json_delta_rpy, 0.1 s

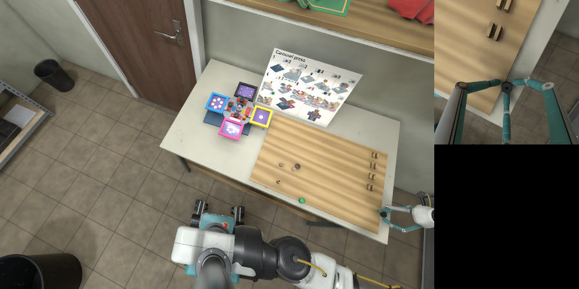R 267 -762 16, 5 15 -99, -36 -92 -15, 32, tips 0 -22 199, 19 11 199, -19 11 199. Base. Camera 130 -4 960, 36 6 -93, 16 -99 -1

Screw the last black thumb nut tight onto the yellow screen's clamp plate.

{"arm": {"grip": 0.14, "thumb": {"thumb_x": 0.0, "thumb_y": 2.2, "thumb_z": 0.0}, "index": {"index_x": -1.9, "index_y": -1.7, "index_z": 0.0}, "middle": {"middle_x": 2.9, "middle_y": -1.5, "middle_z": 0.0}}}
